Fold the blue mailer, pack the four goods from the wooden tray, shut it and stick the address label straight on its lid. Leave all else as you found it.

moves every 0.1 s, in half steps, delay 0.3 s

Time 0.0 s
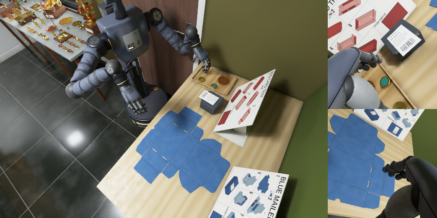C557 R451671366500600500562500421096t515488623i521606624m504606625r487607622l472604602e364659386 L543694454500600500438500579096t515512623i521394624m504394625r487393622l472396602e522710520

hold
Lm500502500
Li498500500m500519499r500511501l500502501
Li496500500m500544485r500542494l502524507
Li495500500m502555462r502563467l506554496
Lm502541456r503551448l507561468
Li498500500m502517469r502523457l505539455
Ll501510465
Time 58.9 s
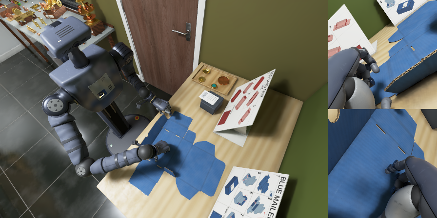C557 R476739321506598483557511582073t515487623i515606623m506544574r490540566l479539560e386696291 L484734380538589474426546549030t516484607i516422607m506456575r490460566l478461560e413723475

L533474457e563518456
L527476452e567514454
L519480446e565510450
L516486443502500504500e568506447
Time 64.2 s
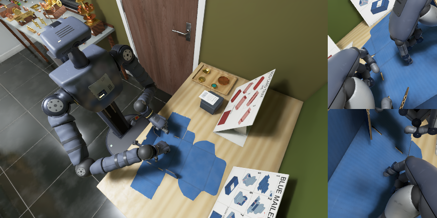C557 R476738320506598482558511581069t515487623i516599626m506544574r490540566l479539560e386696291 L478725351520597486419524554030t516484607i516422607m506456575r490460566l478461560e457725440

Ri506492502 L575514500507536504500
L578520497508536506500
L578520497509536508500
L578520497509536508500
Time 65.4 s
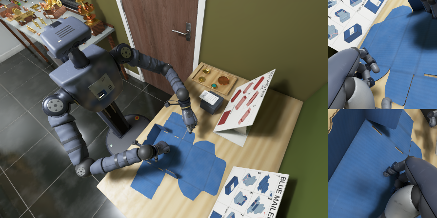C557 R476738320506598482558511581069t515487623i515599626m506544574r490540566l479539560e386696291 L518727353504599487476514596030t517484607i516422607m506456575r490460566l478461560e488700456

L502542491
L496522489
L494508485
L494508482
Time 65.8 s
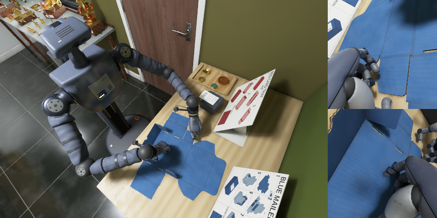C557 R476738320506598482558511581069t515487623i515599626m506544574r490540566l479539560e386696291 L524742351502600492491508599030t517484607i516422607m506456575r490460566l478461560e489701449

L494508485
L494502485496500502500t500499500
L495494488491500505500t501498499
L496486489481500510500t502497499
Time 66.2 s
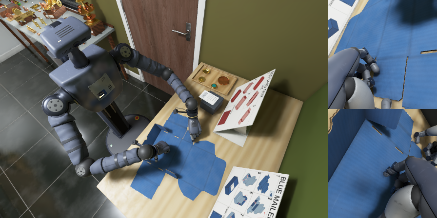C557 R476738320506598482558511580069t515487623i515598626m506544574r490540566l479539560e386696291 L524744349503600493491508599031t516485607i516422607m506456575r490460566l478461560e489702447

R490536497 L499482492472500515500t503496498
L499484494468500520500t504496498
L499490494466500519500t504496498
Ri506495501 L499492494466500519500t504496498
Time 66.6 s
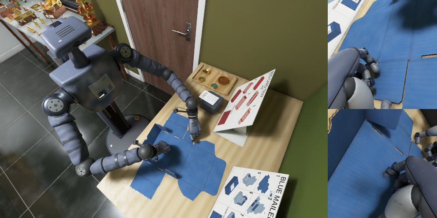C557 R476738320506598482558511581068t515487623i516596626m506544574r490540566l479539560e386696291 L523742348499599486492514599032t513486608i516422607m506456575r490460566l478461560e488703448

Ri506496501 L498494493466498519500
L498494493466498519500t504497499
L498494493468500520500
L494480485470500517500t504499499
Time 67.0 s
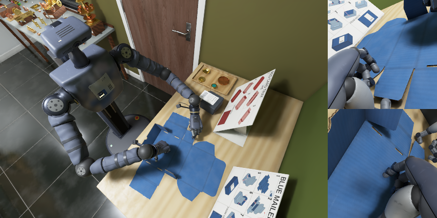C557 R476738320506598482558511581067t515487623i516596626m506544574r490540566l479539560e386696291 L523739348487592463489536593030t514484607i516422607m506456575r490460566l478461560e484706452

L489466478474500515500t504500500
L484462469476500514500
L483466465476500514500t502502500
L479472459484500510500t501503501
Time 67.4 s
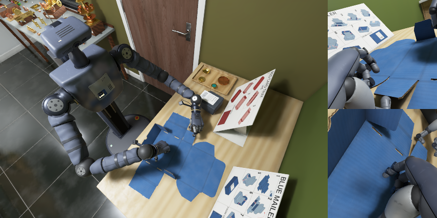C557 R476738320506598482558511581067t515487623i516595626m506544574r490540566l479539560e386696291 L523735348476578442482555582028t516482606i516422607m506456575r490460566l478461560e479711451

L477480455493500505500
L479494454508500496500t500504501
L482502456522500489500
Ri505495502 L485506459531500484500t499502500
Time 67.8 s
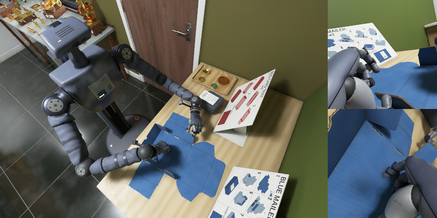C557 R476738320506598482558511581068t515487623i516596626m506544574r490540566l479539560e386696291 L520725341470566431477565572027t518481606i516422607m506456575r490460566l478461560e476714447

R494536498 L485514462533498483500t499501500
L487518463533498483500t498501500
Ri505496501 L487522463533500483500
Ri505497500 L487528463533500483500
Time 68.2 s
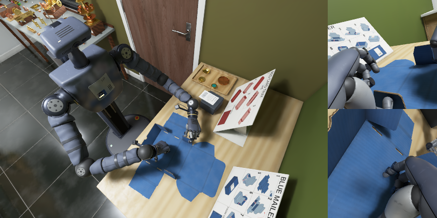C557 R476738320506598482558511581068t515487623i516596626m506544574r490540566l479539560e385696291 L515725332475577441482556581030t518484607i516422607m506456575r490460566l478461560e480710444

Ri505499500 L487532466533500483500
L489534470534500481500t499500499
R493536496 L490538471533500483500
R491536495 L490538474526500488500t500499499
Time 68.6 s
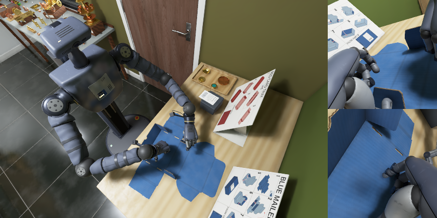C557 R476738320506598482558511581067t515487623i516595626m506544574r490540566l479539560e386696291 L511730326486591462488537592031t516485607i516422607m506456575r490460566l478461560e486705438

L494534479518500491500
Ri504497501 L499522489509500495500
R494536498
hold
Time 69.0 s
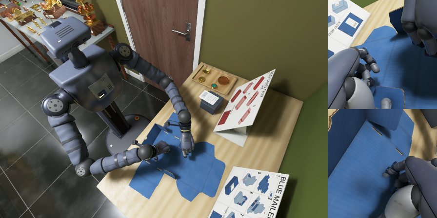C557 R476738320506598482558511581068t515487623i516597626m506544574r490540566l479539560e386696291 L509737321498599484491516598030t515484607i516422607m506456575r490460566l478461560e487702427

Ri504496501 L503504500500500500500t500501500
hold
Ri504496502
Ri505495502
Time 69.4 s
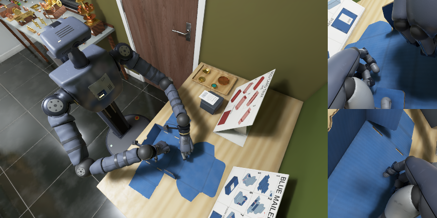C557 R476738320506598482558511581068t515487623i516597626m506544574r490540566l479539560e386696291 L508739320500599488491512599029t516483607i516422607m506456575r490460566l478461560e487701425

hold
hold
Ri505496501
Ri505497501
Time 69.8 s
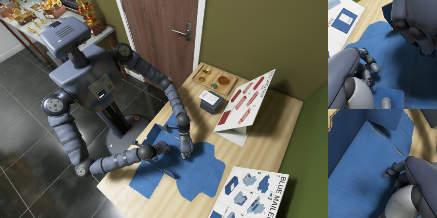C557 R476738320506598482558511581068t515487623i515596626m506544574r490540566l479539560e386696291 L508739320500599488491512599030t516484607i516422607m506456575r490460566l478461560e487701425

L504506498
Ri505498501
hold
Ri505499500
hold
Ri505500500
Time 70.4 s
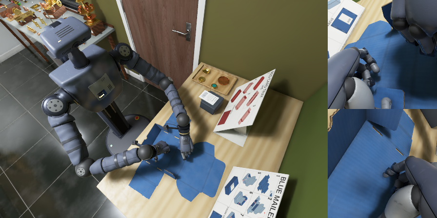C557 R476738320506598482558511581068t515487623i516596626m506544574r490540566l479539560e386696291 L508740320500599488491512599030t516484607i516422607m506456575r490460566l478461560e487702425

Ri504499501
Lt501501500
Ri504498501
hold
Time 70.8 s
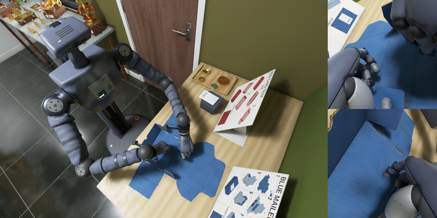C557 R476738320506598482558511581068t515487623i516597625m506544574r490540566l479539560e385696291 L508740320500599488491512599030t516484607i516422607m506456575r490460566l478461560e487702425

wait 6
Lt499500500
hold
Ri505498501
hold
hold
hold
hold
hold
Lt501500500
hold
hold
Lt500499500
Ri505499501
L504502498
L508492506499500502500e508492512
Ri505499500 L514476517495500503500
Ri505500500 L522454534491500505500t500501500
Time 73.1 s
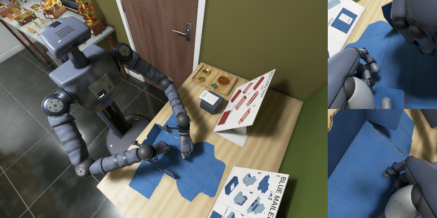C557 R476738320506598482558511581068t515487623i515597626m506544574r490540566l479539560e386696291 L508740320500599488491512599030t516484607i516422607m506456575r490460566l478461560e487702425

L524440549489500507500
L525442557495506503500
L522454558503512500500
L521470538509520495500
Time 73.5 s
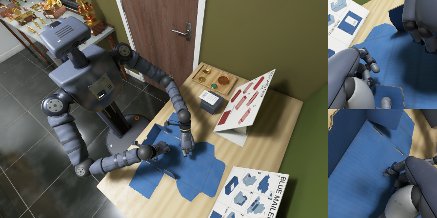C557 R476738320506598482558511581068t515487623i516598626m506544574r490540566l479539560e385696291 L510734324499599484491516598029t516483607i516422607m506456575r490460566l478461560e489700431

L517486517513528490500t500497499i500504500
Ri505499501 L516496503516532490500t500495499
L515502497516532490500t501495500i501505501
L514502496515532489500t501496500i501505500
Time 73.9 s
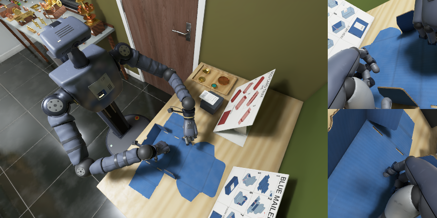C557 R476738320506598482558511581068t515487623i515597626m506544574r490540566l479539560e385696291 L514723335498599484500516599030t516484607i516422607m506456575r490460566l478461560e494695440

L514502499515532489500
L513502497515530489500t500498500i500503500
L514502496515528489500
L511504496512522492500t500499500
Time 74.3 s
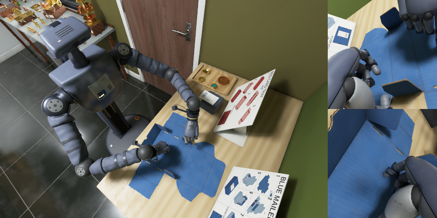C557 R476738320506598482558511581068t515487623i516597626m506544574r490540566l479539560e385696291 L517721336505600495524504597022t517479606i517428608m506456575r490460566l478461560e497689433

L510504498508516494500i500502500m500500499r500500499l500500499
Ri505500500 Lt501496499i501505498m500500497r500500498l501500498
Lt500499500i500499500m500501500r500500499l501500500
Li500498500m500500501r500500501
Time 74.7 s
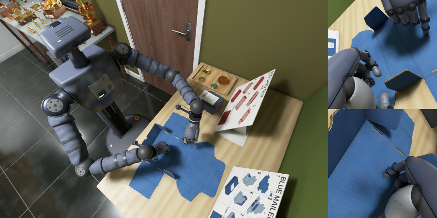C557 R476738320506598482558511581068t515487623i516597626m506544574r490540566l479539560e385696291 L519721336513599503544492590019t517477606i517431608m506456575r490460566l478461560e498685427

Ri504500500 Lr500500501l500500501
Ri504500501
Ri504499501
Ri504498501
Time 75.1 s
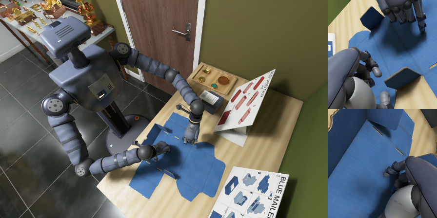C557 R476738320506598482558511581068t515487623i516598625m506544574r490540566l479539560e385696291 L519721336515599504547490588016t517475606i517431607m506457574r490460566l479461559e498684426

hold
hold
hold
hold
Ri505498501
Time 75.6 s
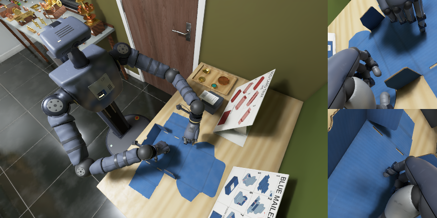C557 R476738320506598482558511581068t515487623i515597626m506544574r490540566l479539560e385696291 L519721336514599504547490588017t517475606i517430607m506456574r490460566l479461560e498684426

hold
Ri505497501
hold
hold
Ri505496501
Ri504496501
hold
Ri504496502
Ri505495502
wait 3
Ri505496501
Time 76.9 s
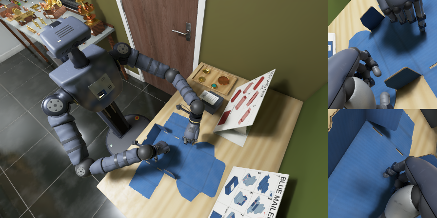C557 R476738320506598482558511581068t515487623i515596626m506544574r490540566l479539560e386696291 L519721336514599504547490588017t517475606i517430607m506456574r490460566l479461560e498684426

hold
Ri505497501
hold
hold
hold
Ri505497501
hold
Ri505498501
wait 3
Ri505499500
hold
L503516497
L502528494500502500500
L502540494502504501500
Ri505497501 L502544494
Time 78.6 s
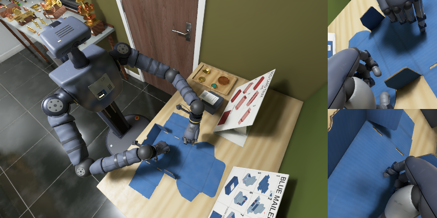C557 R476738320506598482558511581068t515487623i515597625m506544574r490540566l479539560e385696291 L519721336514599504547490588017t517475606i517430607m506456574r490460566l479461560e498684426

Ri505496502 L502542494500502500500
L502534494
Ri504495502 L501522496500502500500
L503518500m500500502
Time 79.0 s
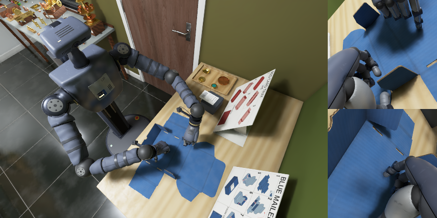C557 R476738320506598482558511581068t515487623i516597625m506544574r490540566l479539560e385696291 L519728336514599504548489587017t517475606i517430607m506456574r490460566l479461560e497686424

Lt501495500i500505500
hold
Ri505496501
Li500505500
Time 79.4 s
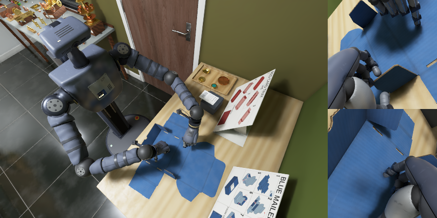C557 R476738320506598482558511581068t515487623i515597626m506544574r490540566l479539560e386696291 L519731334515599503549490587017t517475606i517430607m506457572r490460566l479461560e496687424

Ri505497501 Lt500499500
Lt500498500i501505500
Lt500497500i501505500
Lt500497500i501505500
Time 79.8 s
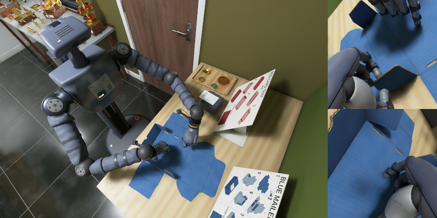C557 R476738320506598482558511581068t515487623i515597626m506544574r490540566l479539560e386696291 L519731334515599503549490587009t518471606i518436607m506457571r490460566l479461560e496688424

Lt500497500i500505500
Ri505497501 Lt500497500i499500500
Lt500497500i500499500
Lt500497500
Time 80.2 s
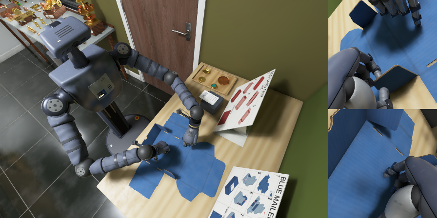C557 R476738320506598482558511581068t515487623i515597626m506544574r490540566l479539560e386696291 L519731334515599503549490587004t518468607i519442608m506457571r490460566l479461560e496688424

Lt500497500
Lt500497500
Lt500497500
hold
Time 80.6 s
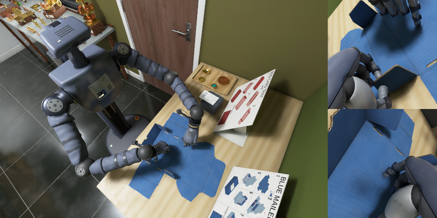C557 R476738320506598482558511581068t515487623i515597626m506544574r490540566l479539560e386696291 L519731335515599503549490587000t518464607i519442608m506457571r490460566l479461560e496688424

Lt500497500
Lt500496500
Lt500501499i500501499
Lt500499498i500504498m500500502r500500499l500500499
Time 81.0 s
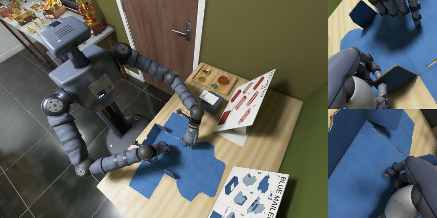C557 R476738320506598482558511581068t515487623i515597626m506544574r490540566l479539560e386696291 L519731335515599503549490587000t518461607i519441608m506457571r490460566l479461560e496688424

L502512504t501496497i501506497m500499500r500500497l500500497
Ri506498501 L492506509500500500500t501494497i501507497m500500497l501500497
L481498513500500497500m500500497r500500497
Ri505498501 L472490518498500496500m500500497r500500497l501499497
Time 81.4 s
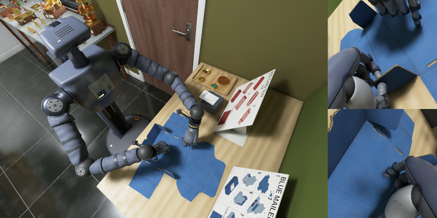C557 R476738320506598482558511581068t515487623i515597626m506544574r490540566l479539560e386696291 L519731335515599503549490587000t518459606i518443607m506457571r490460566l479461559e496688424

L465490520498498496500m500500497
L464494522498498496500t502494497i501506497m500500497r500500497
L464498522498500496500r500499497l500500498
L461502522498500496500m500499498l500500498
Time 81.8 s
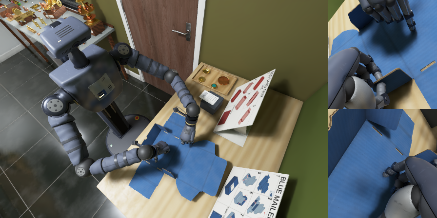C557 R476738320506598482558511581068t515487623i516597626m506544574r490540566l479539560e385696291 L515729337517598502549490587000t517459606i519444607m506457567r490460562l479461556e496689429

L461506522498498496500
Ri505499500 L464512522498498496500m500499499r500499498l500499498
Ri504499500 L464520522498500496500e496508536
L467524517497500495500i501505498
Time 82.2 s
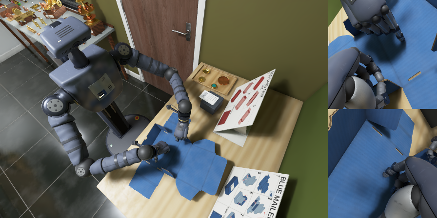C557 R476738320506598482558511581068t515487623i516597626m506544574r490540566l479539560e385696291 L506728342522598500547490588000t517458606i519444608m506456564r490459559l479460553e496691436

Ri504498501 L474524515498500496500r499499499l500499499
L480524512498500496500t501495497
Ri504497501 L489520507i501505498r500499499
L496512502r500499499
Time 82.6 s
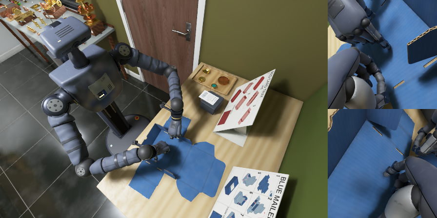C557 R476738320506598482558511581068t515487623i516597625m506544574r490540566l479539560e386696291 L498731346526597498546490588000t518457605i519446606m506455563r490459557l478459551e495694444

Ri505496501
Ri504496502 Lt500498499i500501499m500499498r500499499l500499499
Ri504495502 Lt500499500i499500500m500500501r500500501l501500501
Ri504495502 Lm500501503r500501503l501501502
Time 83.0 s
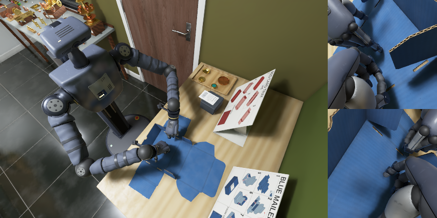C557 R476738320506598482558511581068t515487623i515597625m506544574r490540566l479539560e386696291 L496734348527596497546490588000t518457605i519447607m506455563r490458556l478458551e493695447

Lm500501504l501502503
R504504498500500500500 Lt500499499m500501503r500501503l500501503
Li500501499m500500502
Ri503498500 Li500502499m500500502
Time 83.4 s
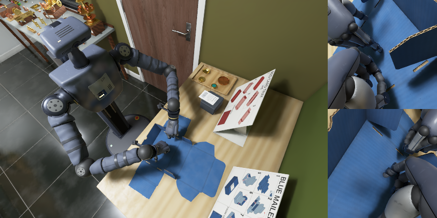C557 R476738320506598482558511581068t515487623i515596626m506544574r490540566l479539560e386696291 L496734348527596497546490588000t518458606i519445607m506456564r490458557l479459552e493696447

Ri501505499 Lr500500501
Ri501507498
hold
Ri500505498
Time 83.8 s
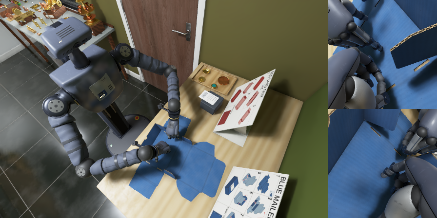C557 R477738320507598483558509581066t515487623i519594627m506544574r490540566l479539560e385696291 L496735348527596497546490588000t517458605i519445607m506456567r490459560l478459554e493696447

R500504500
R499506502497500503500i499502500
R493518499492500509500i499500500 L499500502
R488532498488500514500i498498501 L497498500
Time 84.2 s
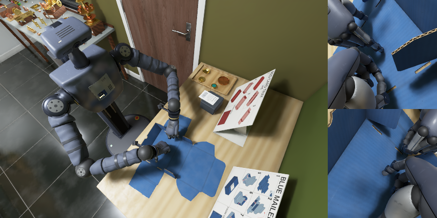C557 R476738320507598483558510581069t515487623i519599625m506544574r490540566l479539560e385696291 L496734348527596497546490588000t517458605i519446607m506456568r490459560l478459554e493695447

R488536498490500512500i498496501 L500500500
Ri500494501
Ri502493502
Ri504493502
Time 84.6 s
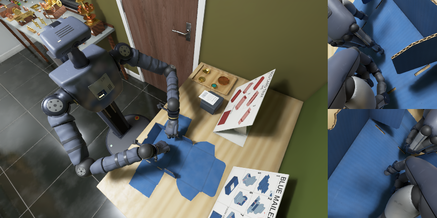C557 R475738320504598480557514581071t516487623i514602624m506544574r490540566l479539560e386695291 L495734348527596497546490588000t517458605i519446607m506456568r490459560l478459554e493695447

Ri504492502
Ri505492502
Ri505491503
Ri505491503 L504500495
Ri505491503
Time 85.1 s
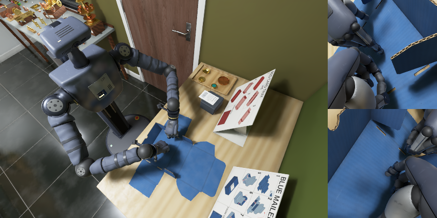C557 R475738320505598481557513581070t516487623i513601624m506544574r490540566l479539560e386696291 L495734348527596497546490588000t517458605i519446607m506456568r490459560l478459554e493695447

Ri506491502 L504502498
hold
L504504498
hold
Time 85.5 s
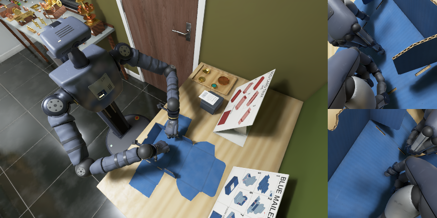C557 R475738320505598481557512581070t516487623i514600625m506544574r490540566l479539560e386696291 L495733348527596497546490588000t517458605i519446607m506456568r490459560l478459554e493695447

Ri506491503
hold
hold
hold
Ri506491502
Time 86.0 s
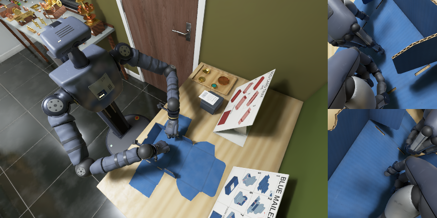C557 R475738320505598481557512581070t516487623i514600625m506544574r490540566l479539560e386696291 L495734348527596497546490588000t517458605i519446607m506456568r490459560l478459554e493695447

R492534494
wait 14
Ri506491502
hold
hold
Ri506490503
hold
hold
hold
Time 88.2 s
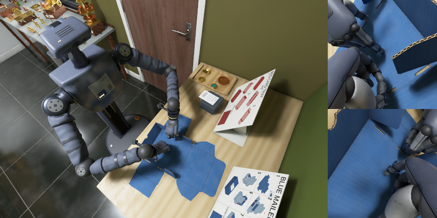C557 R475738320505598481558512581070t516487623i515601625m506544574r490540566l479539560e386696291 L495734348527596497546490588000t517458605i519446607m506456568r490459560l478459554e493695447

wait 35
L509494495
L518482494500502503500t500501500i500499500m500500501r500500501l501501501
L522476492502504504500t500509502i499492501m500501503r500501503l501501503
L525474492503502505500t499515502i498487501m500502504r500501505l501501503
